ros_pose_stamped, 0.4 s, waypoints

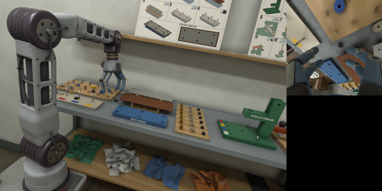R 621 -135 62, -14 -18 -97, 88 -47 -4, 70, tips 18 -48 146, 18 38 140, -18 38 141, -18 -38 141. Base. Camera -172 -417 379, 92 14 -36, 21 -97 15
pose: {position: {x: 0.6210, y: -0.1347, z: 0.0622}, orientation: {x: 0.851, y: 0.512, z: -0.105, w: 0.042}}
gripper: {position: 0.0701}
thumb: {thumb_x: 0.0184, thumb_y: -0.0479, thumb_z: 0.1465}
index: {index_x: 0.0184, index_y: 0.0382, index_z: 0.1403}
middle: {middle_x: -0.0184, middle_y: 0.0384, middle_z: 0.1406}
ring: {ring_x: -0.0184, ring_y: -0.0384, ring_z: 0.1406}
base: {forward: 0.0000, left: 0.0000, turn_left: 0.000}

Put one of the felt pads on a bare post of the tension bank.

pose: {position: {x: 0.6148, y: -0.1152, z: 0.0625}, orientation: {x: 0.767, y: 0.629, z: -0.120, w: 0.041}}
gripper: {position: 0.0457}
thumb: {thumb_x: 0.0184, thumb_y: -0.0328, thumb_z: 0.1323}
index: {index_x: 0.0184, index_y: 0.0284, index_z: 0.1304}
middle: {middle_x: -0.0184, middle_y: 0.0287, middle_z: 0.1303}
ring: {ring_x: -0.0184, ring_y: -0.0286, ring_z: 0.1303}
base: {forward: 0.0000, left: -0.0002, turn_left: 0.000}
